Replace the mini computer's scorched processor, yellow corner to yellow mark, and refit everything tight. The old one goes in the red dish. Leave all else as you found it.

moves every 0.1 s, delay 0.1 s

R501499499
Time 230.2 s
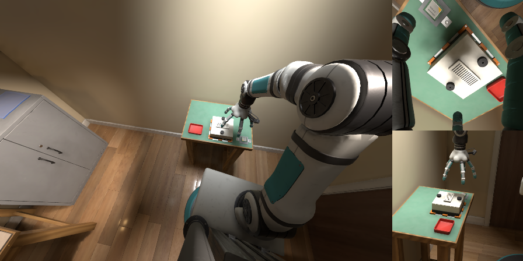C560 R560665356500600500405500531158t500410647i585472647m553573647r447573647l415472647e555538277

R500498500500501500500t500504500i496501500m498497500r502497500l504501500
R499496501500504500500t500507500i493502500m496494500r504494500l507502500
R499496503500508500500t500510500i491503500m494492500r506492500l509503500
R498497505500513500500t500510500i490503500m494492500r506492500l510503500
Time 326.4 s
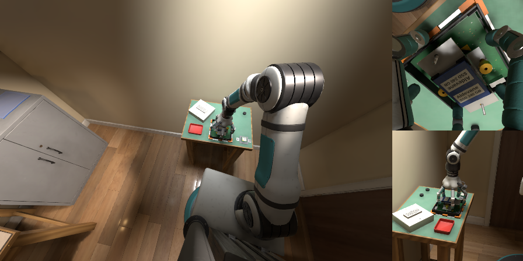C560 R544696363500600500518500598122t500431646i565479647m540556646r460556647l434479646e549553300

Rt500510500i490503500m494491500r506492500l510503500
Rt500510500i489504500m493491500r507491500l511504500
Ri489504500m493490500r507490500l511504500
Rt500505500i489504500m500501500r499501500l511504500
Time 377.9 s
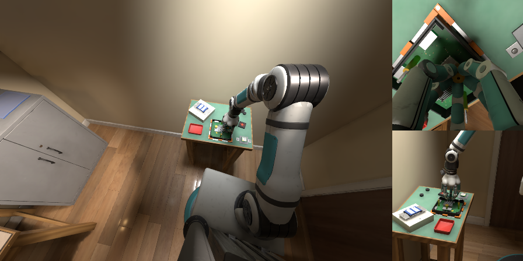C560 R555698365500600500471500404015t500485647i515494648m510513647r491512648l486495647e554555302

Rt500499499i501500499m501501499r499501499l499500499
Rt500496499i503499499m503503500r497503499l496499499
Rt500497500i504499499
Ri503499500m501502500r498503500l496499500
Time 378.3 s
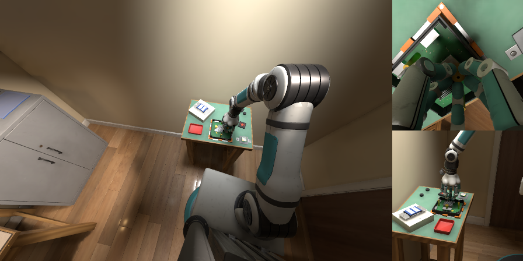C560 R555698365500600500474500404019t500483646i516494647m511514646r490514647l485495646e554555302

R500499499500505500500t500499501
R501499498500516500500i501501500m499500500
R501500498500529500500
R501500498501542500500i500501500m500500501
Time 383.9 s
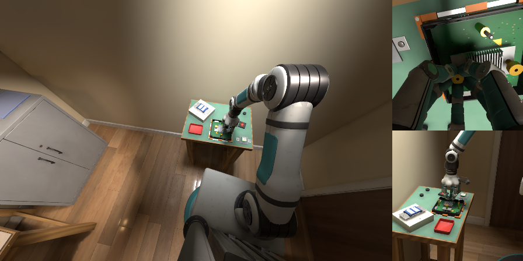C560 R555698365500600500463500593013t500486647i514495647m508512647r492511647l486495646e554555302

R500499499501446500500
R501499499500447500500
R501499499500447500500
R501499499500446500500
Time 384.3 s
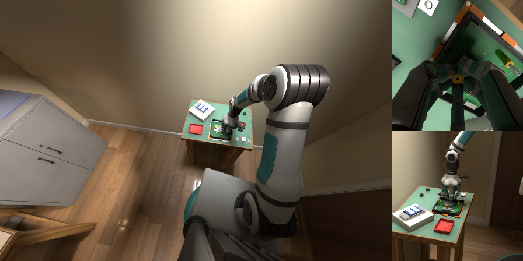C560 R555698365500600500408500539013t500486647i513495647m508511647r492512647l486496646e554555302

R501499499500446500500
R500499499501446500500
R500499499501446500500
R501499499500447500500
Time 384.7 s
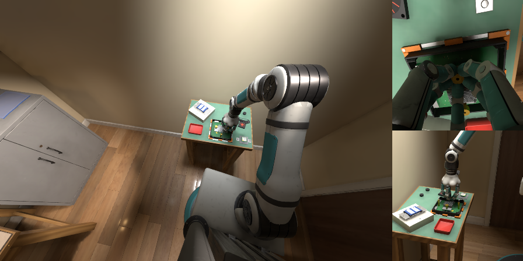C560 R555698365500600500408500462013t500486647i513495647m509511647r492512647l486496646e554555302

R501499499500447500500t500508495i490505494m494489493r506491494l509503495
R501499499501455500500t500503498i496502498m498495498r503496498l504501498
R501499499501465500500t500499500i500499500m501500500r500501500l499500500
R500498499500480500500i501499500m501500500
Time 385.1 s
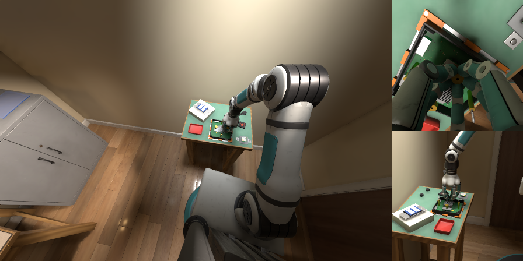C560 R555698365500600500457500409013t500486647i514495647m508512647r491512647l486495646e554555302

R500497499500492500500t500499500m501500500r500501500
Rt500499500i501500500m501500500l499500500
Rt500498499i502499499m501501499r499502499l498499499
Rt500496500i504499500m503504499r497503500l495498500
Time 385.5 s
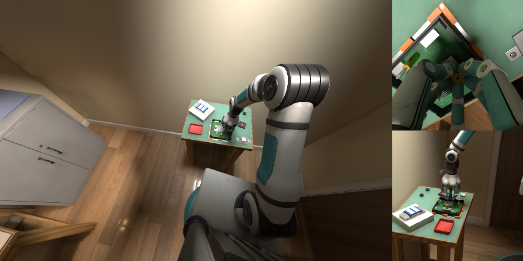C560 R555698365500600500475500403017t500484647i515494647m510513648r491513647l484495646e554555302

Rr497503500
R501499499500501500500m502503500r498502500l497499501
R501499498500510500500t500499500i501500500l500500501
R501499498500521500500
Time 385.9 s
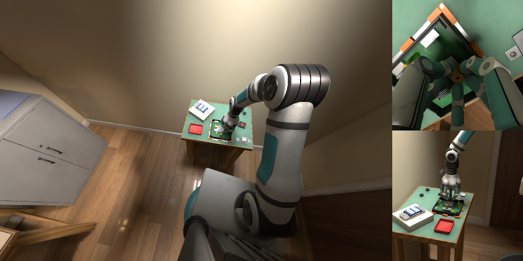C560 R555698365500600500475500403024t500480647i519493647m512516647r488516647l480494646e554555302

R501498499500535500500
R501498499500546500500
R501499499500552500500
R500499499500553500500
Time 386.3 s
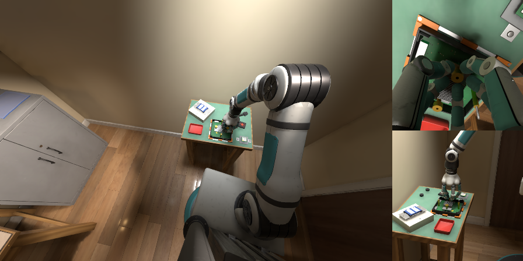C560 R555698365500600500440500420025t500480647i519493647m512517647r488516647l481494647e554555302

R500499499500554500500
R500499499500554500500
R501499499500554500500
R501499499500553500500
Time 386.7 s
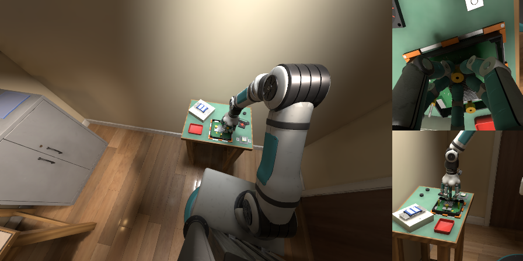C560 R555698365500600500400500495025t500480647i519493647m512517647r488516647l481494647e554555302

R501499499500553500500
R501499499500554500500
R500499499500554500500
R500499499501554500500
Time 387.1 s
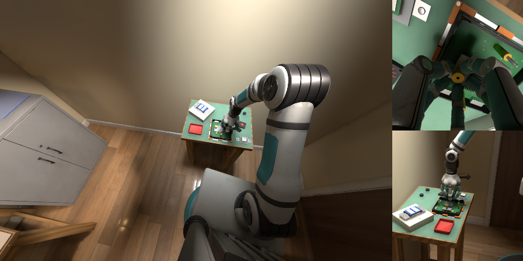C560 R555698365500600500426500567025t500480647i519493647m512517647r488516647l481494647e554555302

R500499499501553500500
R501499499500553501500
R501499498500554501500
R501499499500554500500
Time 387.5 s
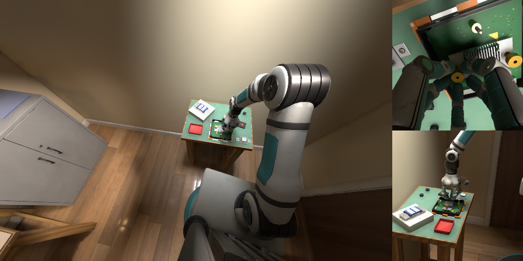C560 R555698365500600500495500600025t500480647i519493647m512517647r488516647l481494647e554555302

R500499499500554500500
R500499499500554500500
R501499498500553500500
R501499499500553500500
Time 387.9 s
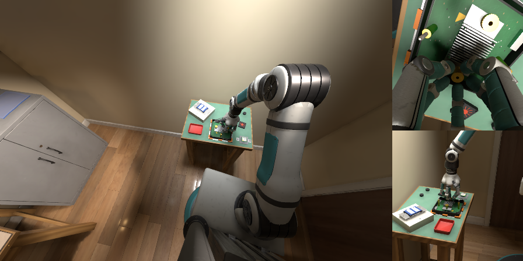C560 R555698365500600500561500580025t500480647i519493647m512517647r488516647l481494647e554555302

R501499499500554501500
R500499499500554501500
R501499499500553500500
R501499499500553500500
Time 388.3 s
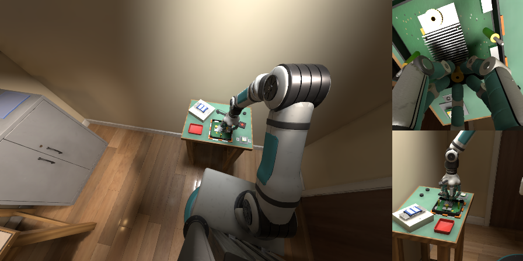C560 R555698365499600500600501503025t500480647i519493647m512517647r488516647l481494647e555555302

R500499499500554500500
R500499499500554500500
R501500499500553500500
R501500499500548500500
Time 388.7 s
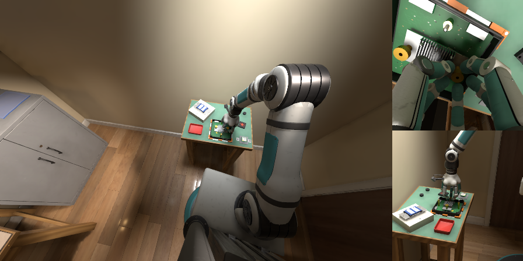C560 R555698365500600500573500432025t500480647i519493647m512517647r488516647l481494647e554555302

R501501498500538500500
R500501499500525500500t500504500i496502500m497497500r502497500l504501500
R500500499500511500500t500506500i495502500m496495500r503496500l505502500
Ri495502500r503496500l505502500
